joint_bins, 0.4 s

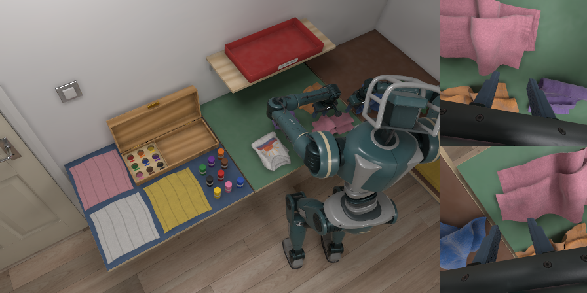R joints 81 45 -96 109 73 -75 56, 455 -169 94, 16 4 -99, -18 98 1, 45. L joints 77 17 -91 96 69 -87 89, 445 15 94, 13 2 -99, -16 99 0, 45. Torso joints 363. Base. Camera -598 735 1570, 53 -10 -84, -17 -99 2

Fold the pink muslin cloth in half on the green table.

118 135 123 159 103 130 153 104 128 128 128 128 128 128 128 105 128 128 128 128
